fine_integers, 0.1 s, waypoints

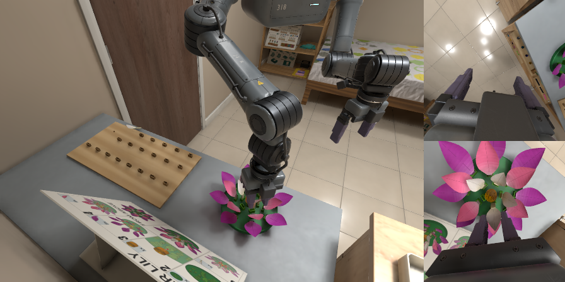R 592 -346 907, 2 0 -100, 7 100 0, 31. L 500 -4 990, 0 0 -100, 0 -100 0, 94. Base. Camera 865 -543 1421, -72 19 -67, 27 96 -2
59162,-34629,90683,1165,31222,-11,3106,50046,-361,98973,31414,-1,8,9400,0,0,0

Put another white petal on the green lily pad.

59162,-34629,89883,1223,31117,-8,2987,50042,-354,98852,31413,-1,8,9400,10,9,-1
